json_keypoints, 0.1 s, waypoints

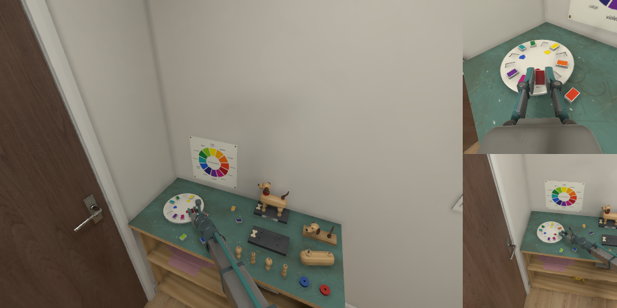R 675 706 79, 57 76 -32, 78 -61 -7, 19. Base. Camera 38 205 894, 79 34 -51, 39 -92 0
{"arm": {"points": [606.9, 614.9, 116.9, 659.4, 718.2, 80.2, 690.1, 694.1, 77.2]}, "base": [0.0, 0.0, 0.000]}

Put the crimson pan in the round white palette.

{"arm": {"points": [626.5, 625.6, 126.1, 664.8, 728.5, 74.5, 695.8, 709.9, 73.0]}, "base": [0.3, 0.0, 0.000]}
